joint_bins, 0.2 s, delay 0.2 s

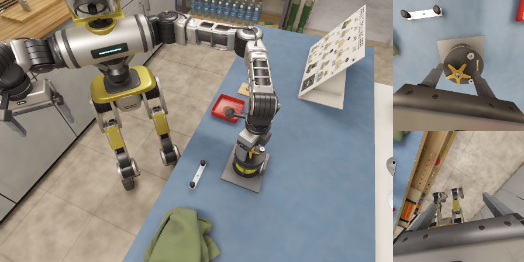R joints 138 53 -109 115 -56 97 -120, 344 -211 309, 0 0 -100, 0 -100 0, 110. L joints 93 49 -92 75 92 -90 -128, 526 328 135, 0 0 -100, -44 90 0, 70. Torso joints 379. Base. Camera 862 25 793, -57 21 -79, 36 93 -2

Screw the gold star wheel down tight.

128 128 128 128 128 128 128 255 131 127 124 126 130 130 213 162 128 128 128 128
